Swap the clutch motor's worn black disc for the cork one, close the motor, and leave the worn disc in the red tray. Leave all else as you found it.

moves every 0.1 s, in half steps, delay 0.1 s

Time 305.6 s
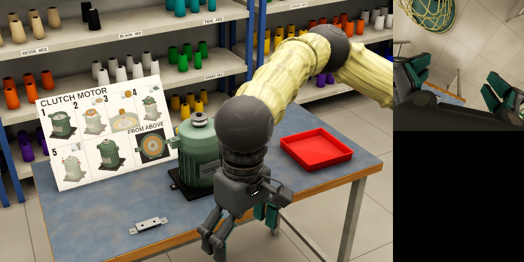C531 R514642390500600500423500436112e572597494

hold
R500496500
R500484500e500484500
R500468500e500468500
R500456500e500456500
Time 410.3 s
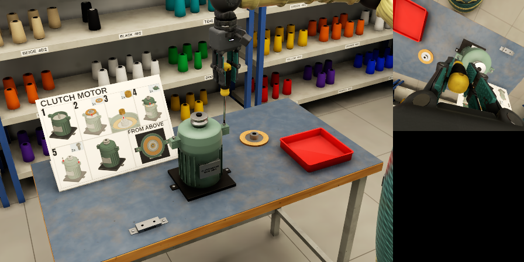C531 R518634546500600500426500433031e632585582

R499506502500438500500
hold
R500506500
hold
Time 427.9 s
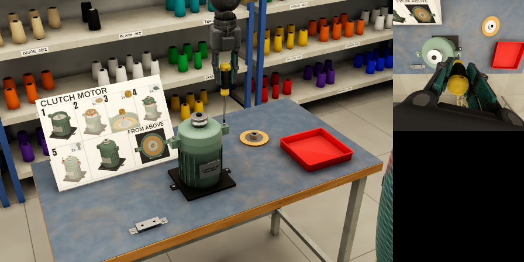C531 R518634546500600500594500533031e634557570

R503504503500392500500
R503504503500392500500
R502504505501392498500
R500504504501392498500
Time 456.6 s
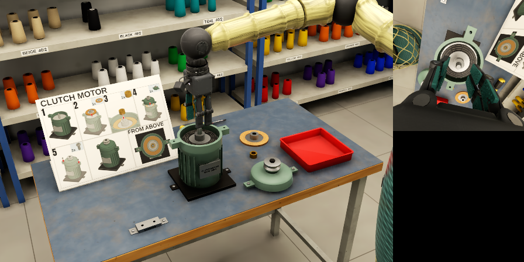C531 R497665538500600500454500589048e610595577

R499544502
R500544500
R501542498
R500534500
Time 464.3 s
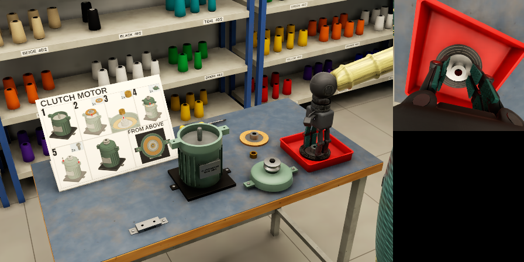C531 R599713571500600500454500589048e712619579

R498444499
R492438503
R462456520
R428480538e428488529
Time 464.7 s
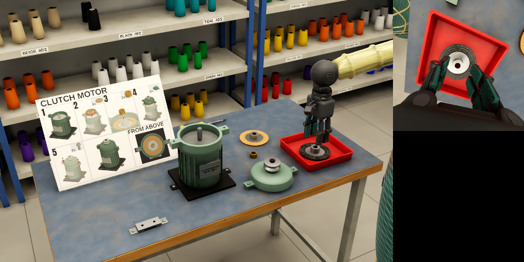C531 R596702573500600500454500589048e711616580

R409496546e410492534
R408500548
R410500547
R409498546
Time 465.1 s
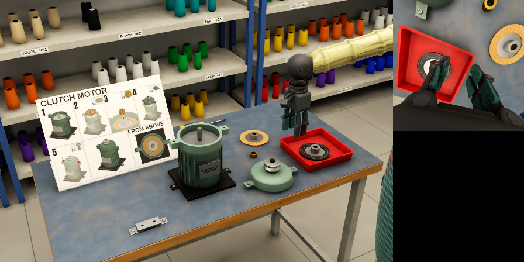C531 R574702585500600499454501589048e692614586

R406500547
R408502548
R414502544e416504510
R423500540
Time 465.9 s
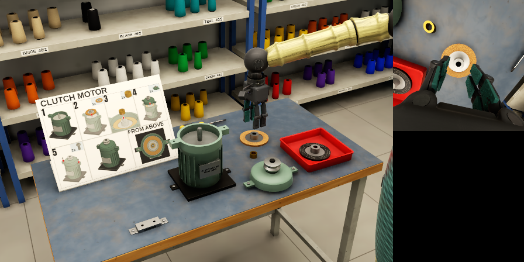C531 R548702599500600499454501589048e662613590

hold
hold
R503518497
R506538496
R505548498
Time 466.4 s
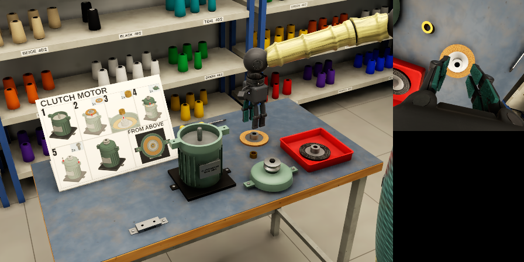C531 R548705598500600500454500589048e662614590

R503546499
R501540498
R501534498
R500518500
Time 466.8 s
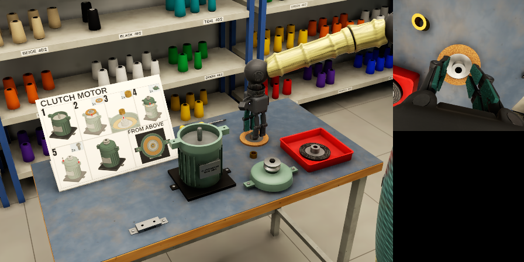C531 R549714598500600500454500589048e661618590

R500504500
hold
R499498497500500500460
R498500499500500500460
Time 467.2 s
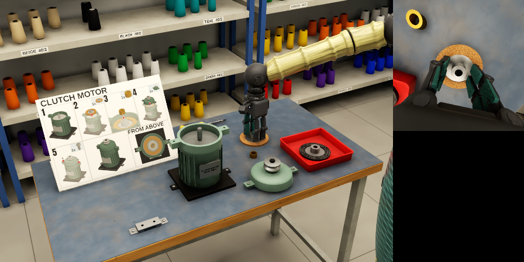C531 R549716598500600500454500589048e661618590

R500500500500500500460
R500500500500500500468
hold
hold
hold
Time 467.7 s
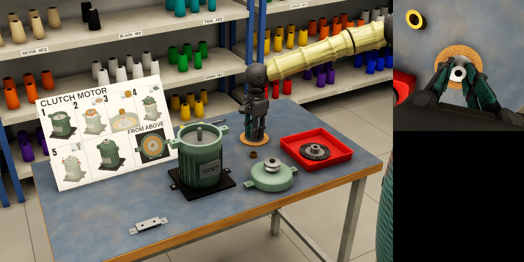C531 R549716598500600500454500589028e661618590

hold
R501480498
R501458498e513488500
R498428499e516476499
R497406497e514466498
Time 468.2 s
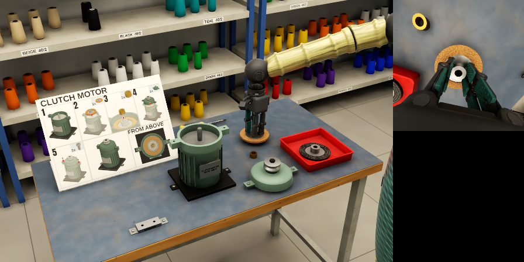C531 R549708598500600500454500589028e663615590

R494394493e510464498
R487392485
R473402468
R457416450
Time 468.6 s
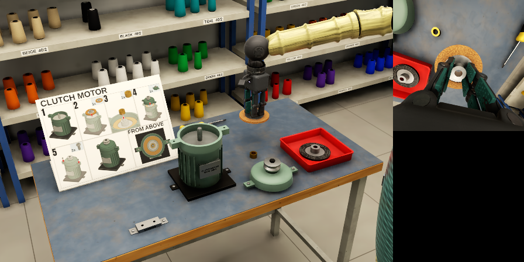C531 R546686595500600500454500589028e663607589

R442434434
R435450426
R434458422
R434458424e432480491
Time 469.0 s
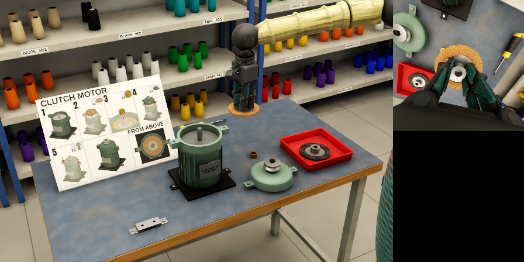C531 R533674580500600500454500589028e651600588

R433458421e432482489
R433462421e425482486
R433460421
R433460421
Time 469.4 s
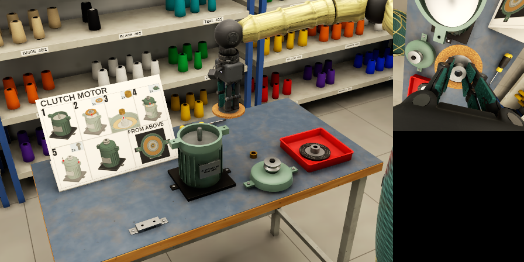C531 R518666563500600500454501589028e635595585

R433458421
R432460423
R433460421
R437466425e432484471
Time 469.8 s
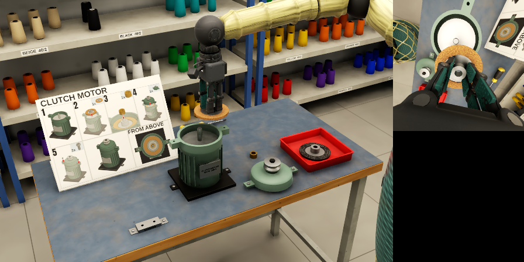C531 R503657546500600500454501589028e618589578

R458500448e449504481
R478538475
R493548492
R498538499
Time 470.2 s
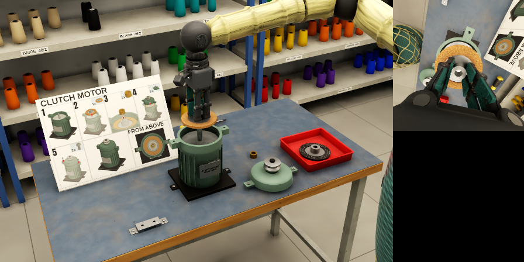C531 R497662539500600499454501589028e610592576

R501518498
hold
hold
hold
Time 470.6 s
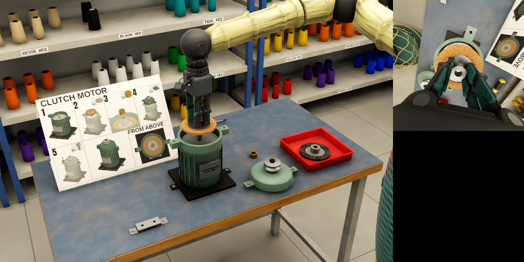C531 R497665539500600500454500589028e610593576

R500500500
R502500501
R504502502
R502506501
R500508500
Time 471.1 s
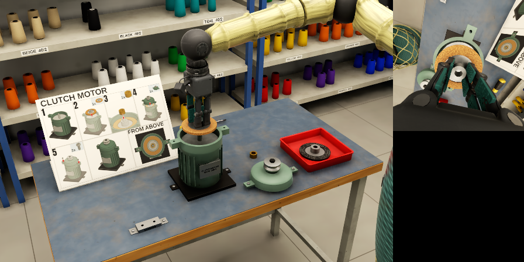C531 R498665539500600500454500589028e610593576

R501510498
R501510498
R500510500
R500510500
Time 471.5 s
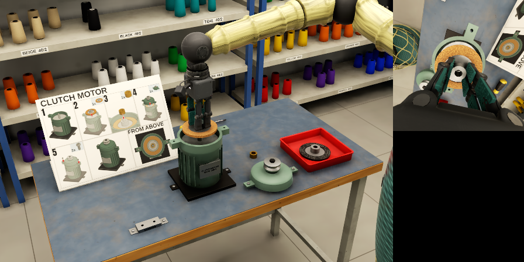C531 R498668539500600499454501589028e610594577

R500510500
R500510500
R500508500
R500510500
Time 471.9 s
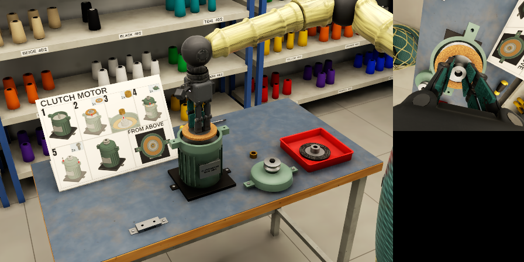C531 R497670539500600499454501589028e609595577

R500510500
R500510500
R500510500
R500510500
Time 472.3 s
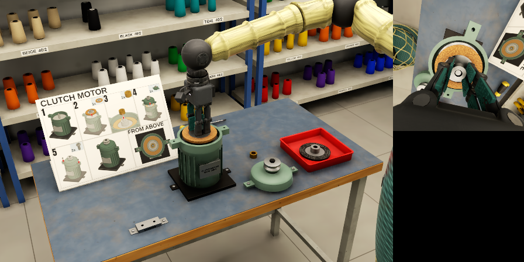C531 R497673539500600499454501589028e609596577

R500510500
R500510500
R500510500
R500510500
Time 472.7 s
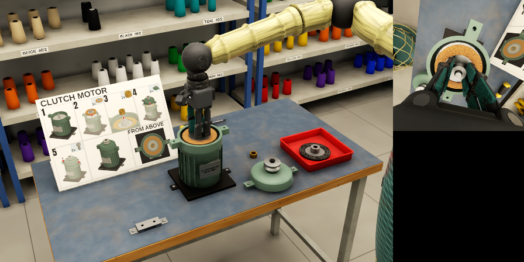C531 R497675539500600499454501589028e609598577

R500510500
R500510500
R500510500
R500508500
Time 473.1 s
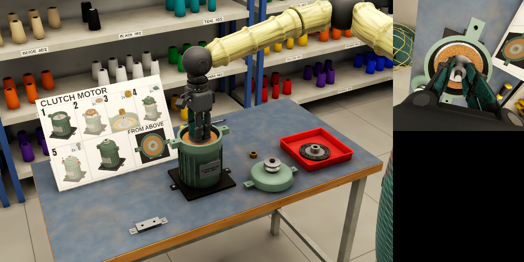C531 R497677539500600499454501589028e609598577

R500498500
hold
hold
hold
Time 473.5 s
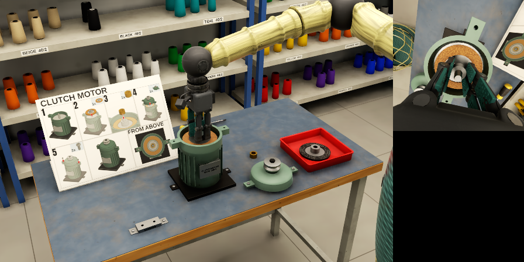C531 R497677539500600499454501589028e609598577

hold
hold
R500500500500500500519
hold
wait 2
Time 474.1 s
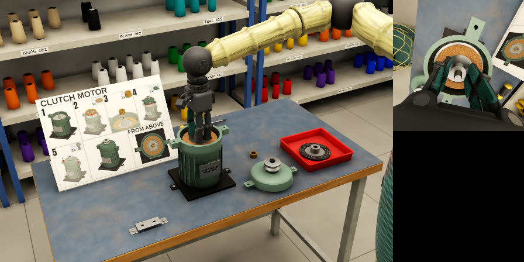C531 R497678539500600499454501589047e609598577

hold
hold
R501482498
R501464498502500501496
R502444501
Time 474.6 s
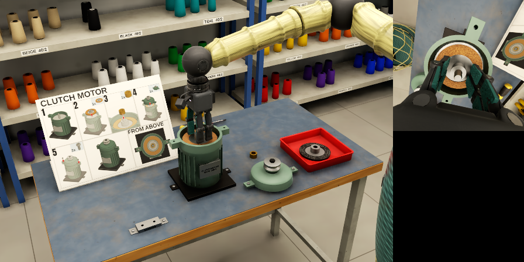C531 R497675539500600500454500589048e609596577

R509440504
R538462524
R570494545
R585510559e588514533
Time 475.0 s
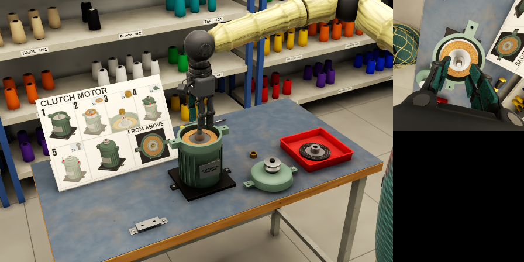C531 R503666542500600500454499589044e619592579

R588514558
R587518555
R585516554
R587516555
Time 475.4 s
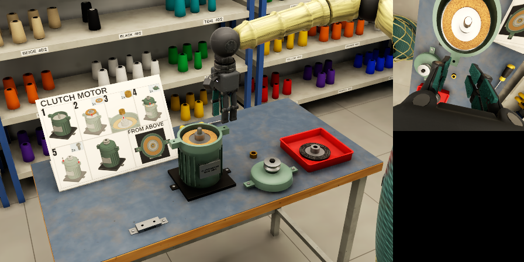C531 R522669555499600500454500589044e639595586

R585522554
R576540550e578530511
R563562540
R540584527
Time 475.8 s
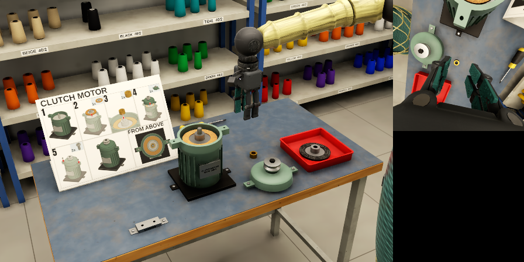C531 R540676566499600500454500589044e657601588

R520594514
R507596503
R503588499e489540504
R501566498e492532503
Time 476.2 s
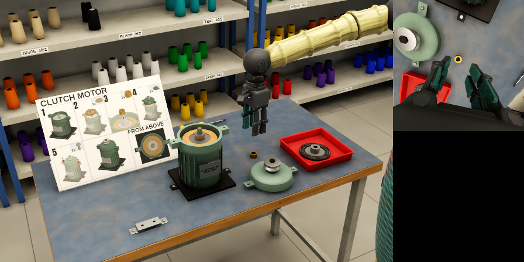C531 R544696569500600500454500589044e657609589

R501544498e495522502
R498518499500500500500
hold
R498498499
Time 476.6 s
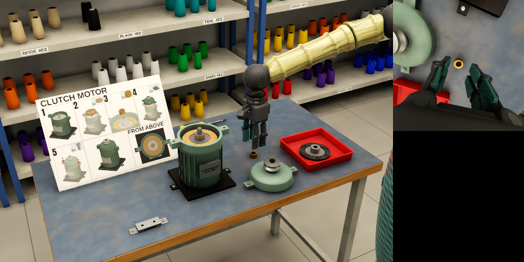C531 R544705569500600500454500589044e656612589

hold
R500502500
R501516498
R503532499
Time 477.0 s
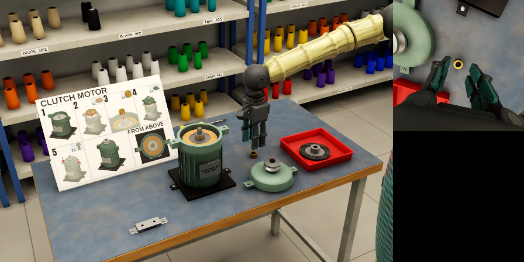C531 R544706569500600500454500589044e656612590

R502542501
R500544500
R499538497
R499532497
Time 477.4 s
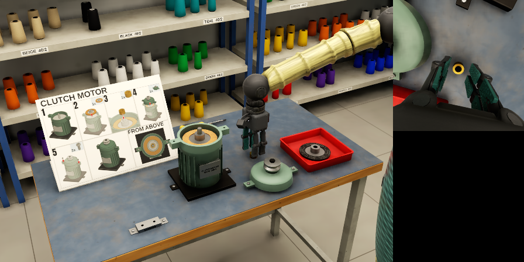C531 R544715569500600500454500589044e654616590

R501518498
hold
R500498500
R500498500500500500460
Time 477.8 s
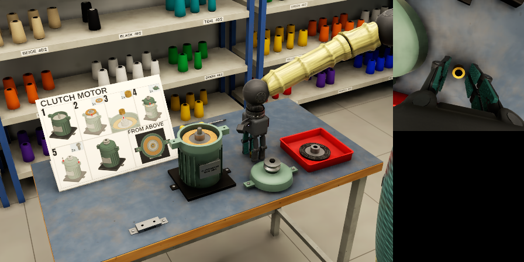C531 R544718569500600500454500589044e654617590

R498500499500500500460
R498500499500500500460
R500498500500500500472
hold
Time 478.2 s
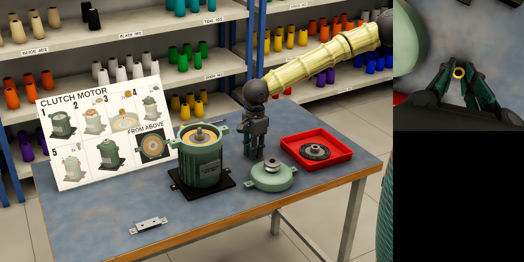C531 R544718569500600500454500589022e654617590

hold
R499500497
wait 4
R500480500
R500458500
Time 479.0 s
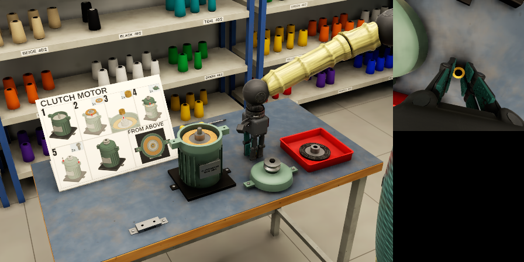C531 R544716569500600500454500589022e654616590

R500430500e518474499
R501408498e521466498
R500394500e519462498
R498390499
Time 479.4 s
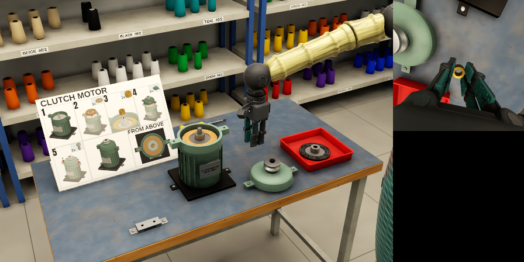C531 R544698569500600500454500589022e658609589

R494392495
R482396487
R461410476
R439426461
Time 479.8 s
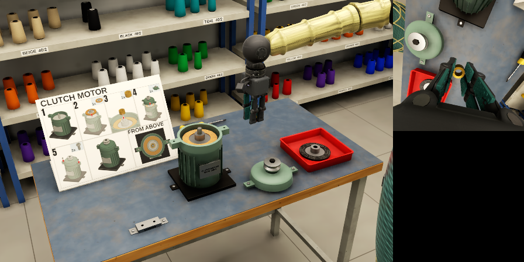C531 R540676567500600500454500589022e656599588

R420450448e419474490
R412470442e407482486
R410480442e403486482
R408478441e403486478
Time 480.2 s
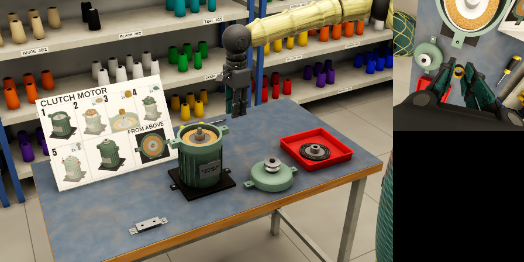C531 R522668555501600500454501589022e636594585

R409480439e404486474
R411480440e408488471
R419486446e417492471
R432494456e433496474
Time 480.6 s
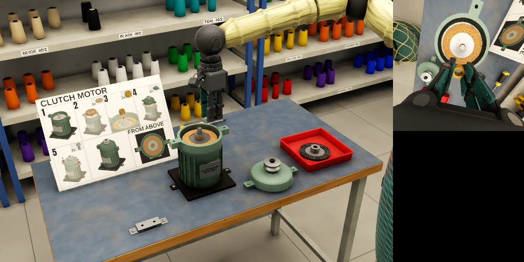C531 R503664542501600500454501589022e616591578

R458510472e456508485
R482524487e478514495
R496520498
R500506500
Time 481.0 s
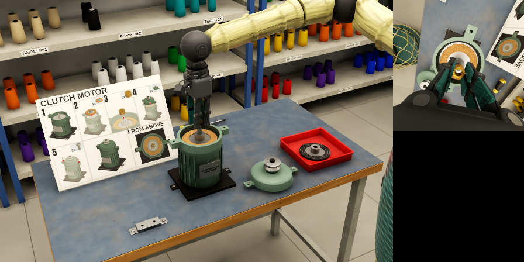C531 R497667539500600500454500589022e609593576

hold
hold
hold
R502502501
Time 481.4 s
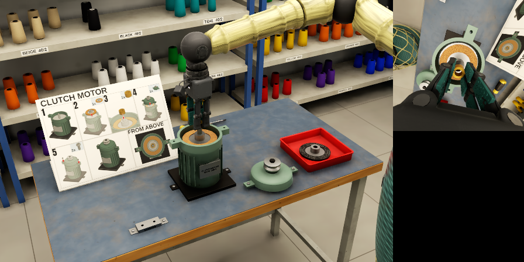C531 R497667539500600500454500589022e609593576

R504504500
R503508499
R501510498
R500510500
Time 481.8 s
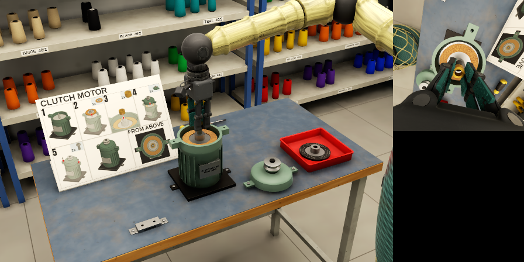C531 R498669539500600500454500589022e610594576

R500510500
R501510498
R501510498
R500510500
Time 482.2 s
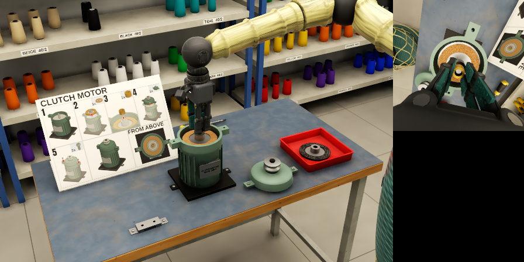C531 R498671539500600500454500589022e610595577

R501510498
R501510498
R501510498
R501510498
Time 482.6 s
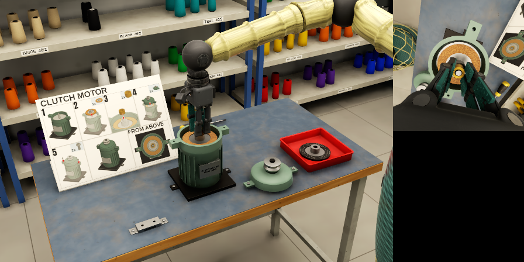C531 R498673539500600500454500589022e609596577

R501512498
R500500500
hold
hold
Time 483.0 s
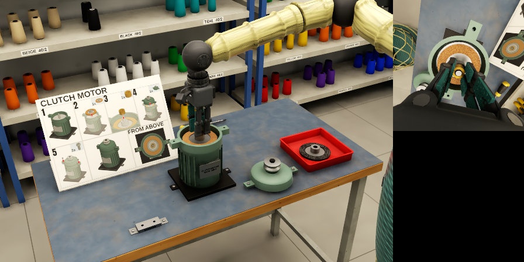C531 R498673539500600500454500589022e609596577

hold
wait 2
R501500498500500500522
hold
hold
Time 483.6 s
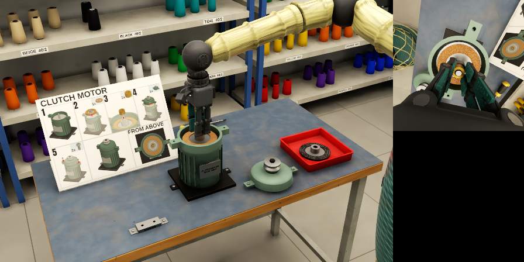C531 R498673539500600500454500589036e609596577

hold
hold
hold
R500482500
R500462500500500500528
